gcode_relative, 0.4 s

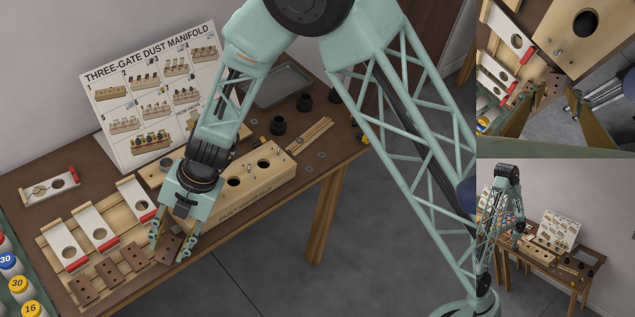R 651 318 43, 7 35 -94, -81 -53 -26, 57. Camera 69 573 1117, 50 -40 -77, -61 -79 1

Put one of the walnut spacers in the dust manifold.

G91 G1 X-0.2 Y-0.1 Z-1.5 A-0.1 B0.0 C0.1 S34.2
